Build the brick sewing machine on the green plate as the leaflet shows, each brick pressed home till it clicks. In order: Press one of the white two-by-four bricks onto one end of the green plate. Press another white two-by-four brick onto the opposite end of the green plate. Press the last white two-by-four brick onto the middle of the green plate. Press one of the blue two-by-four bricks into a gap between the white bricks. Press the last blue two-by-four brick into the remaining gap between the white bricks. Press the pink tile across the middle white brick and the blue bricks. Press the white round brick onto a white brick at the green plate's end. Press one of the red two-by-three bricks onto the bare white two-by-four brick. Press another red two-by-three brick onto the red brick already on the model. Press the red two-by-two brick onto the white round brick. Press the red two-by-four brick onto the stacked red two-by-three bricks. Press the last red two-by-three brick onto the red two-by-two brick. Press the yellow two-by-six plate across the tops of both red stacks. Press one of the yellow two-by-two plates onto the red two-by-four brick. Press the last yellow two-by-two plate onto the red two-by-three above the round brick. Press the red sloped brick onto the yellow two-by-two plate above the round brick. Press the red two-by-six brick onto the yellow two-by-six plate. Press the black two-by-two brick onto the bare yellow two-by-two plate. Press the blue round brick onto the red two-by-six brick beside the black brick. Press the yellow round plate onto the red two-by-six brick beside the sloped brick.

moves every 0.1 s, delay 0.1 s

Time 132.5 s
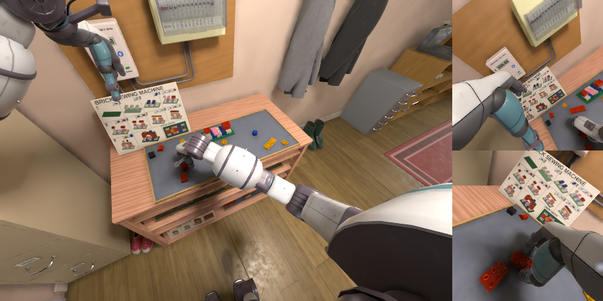C552 R450677369499600500440500580036t522530653i533586654m509587654e570645301 L418567364500600499532499405119t522514652i530370654m506370654e355570270

Rt500499500i500501500
Rt500497501i501501501m500500501
Rt500503500i500496500m500496500
Ri500495500m500495500
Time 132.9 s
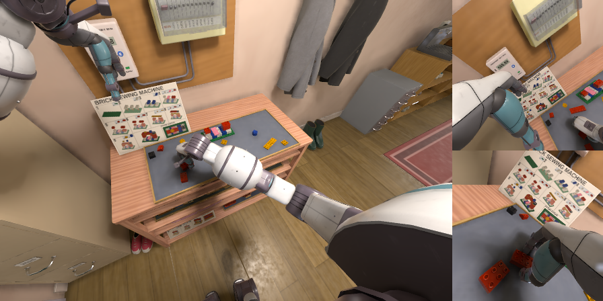C552 R450678369499600500440500580032t522531653i534584655m509584654e570645301 L418567364500600499532499405119t522514652i530370654m506370654e355570270

Rt500504500i500494500m500495500
Rt500503500i500495500m500495500
Rt500505499i500497499m500498499
Rt501518495i499492497m500492496
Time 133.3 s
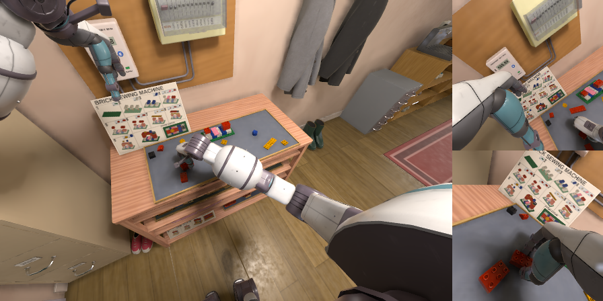C552 R450678369499600500440500580028t522532653i534581655m509581655e570645301 L418567364500600499532499405119t522514652i530370654m506370654e355570270

Rt503531490i498486495m499487494
R501499500t504534488i498484495m499485494
R503490503t504534488i498483495m499484494
R506480509
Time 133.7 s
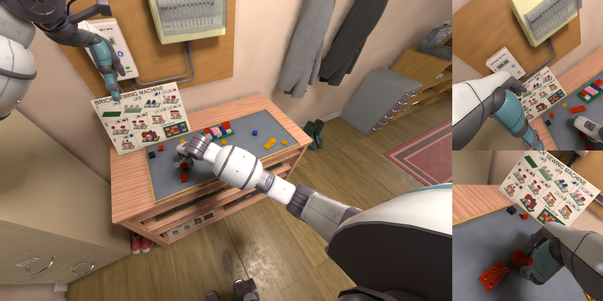C552 R451676369499600500440500580025t522535652i534580654m509581654e570644302 L418567364500600499532499405119t522514652i530370654m506370654e355570270

R515476521500502500500
R524478531500504500500m499483493
R530482538500504499500e515484517
R531485540500504499500
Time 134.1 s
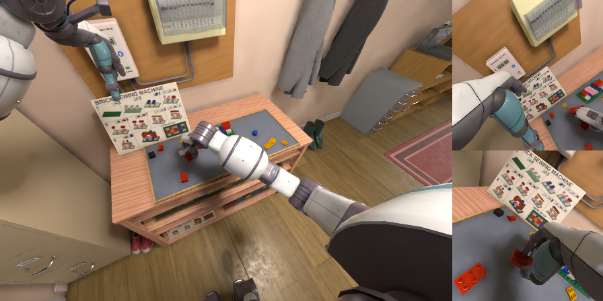C551 R460667381500600500443500582025t522535653i534580654m509581654e575640308 L418567364500600499532499405119t522514652i530370654m506370654e355570270

R531487541500504500500
R530490540500504500500
R530487541500504500500
R531487541500504500500
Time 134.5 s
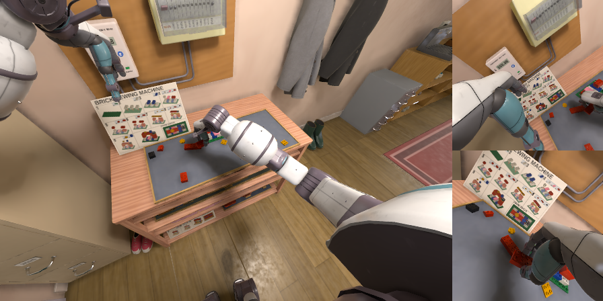C552 R475661401500600499449500586025t522535653i534580654m509581654e580634314 L418567364500600499532499405119t522514652i530370654m506370654e355570270

R531488541500504499500
R531488541501504499500
R530488540501504500500
R532490541500504500500
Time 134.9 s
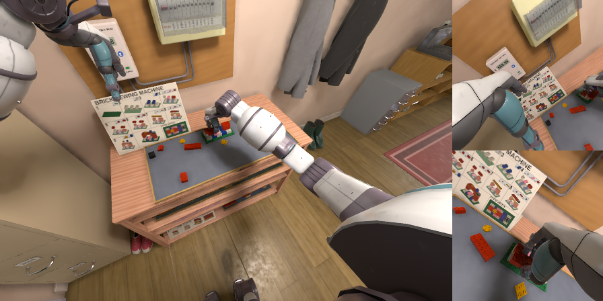C552 R488656418500600499454501589025t522535653i534580654m509581654e583628319 L418567364500600499532499405119t522514652i530370654m506370654e355570270

R531493541500504500500
R529497539501504500500e505486512
R521507527501503499500
R513513516
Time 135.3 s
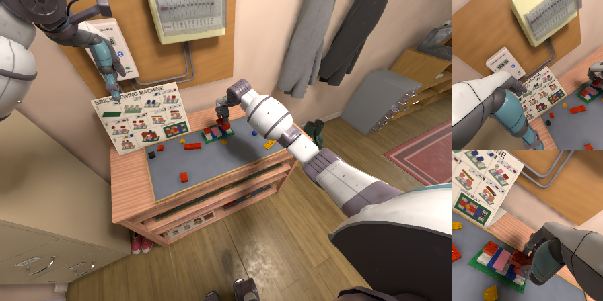C552 R499656432501600499458501591025t522535653i534580654m509581654e584622324 L418567364500600499532499405119t522514652i530370654m506370654e355570270

R505511506
hold
hold
hold
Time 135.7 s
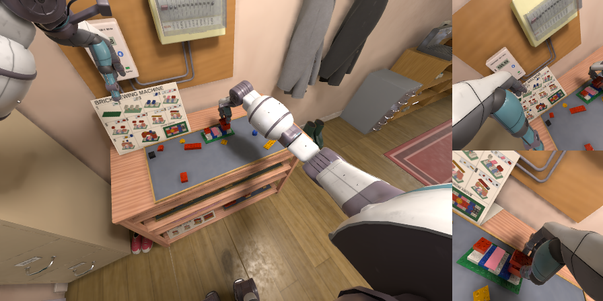C551 R500658433501600500458500591025t522535653i534580654m509581654e584622324 L418567364500600499532499405119t522514652i530370654m506370654e355570270

hold
hold
R500503500500500501500
R500505499500500502500
R500506499
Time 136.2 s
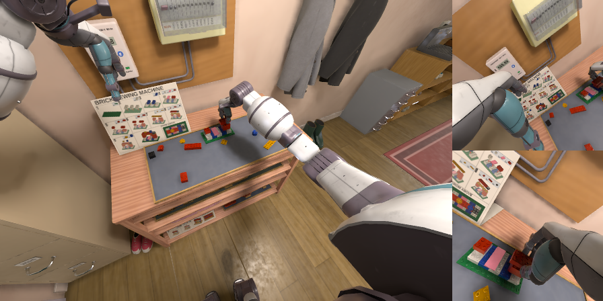C552 R500659433500600500458500591025t522535653i534580654m509581654e585623323 L418567364500600499532499405119t522514652i530370654m506370654e355570270

R500504500
R500503500
R500503499
R500503500
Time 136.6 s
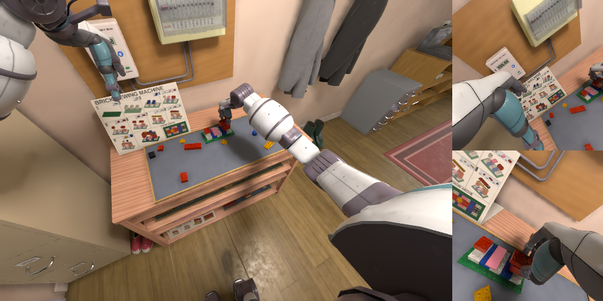C552 R500661433499600500458500591025t522535653i534580654m509581654e585624322 L418567364500600499532499405119t522514652i530370654m506370654e355570270

hold
R500503500
R499505500
R500510500
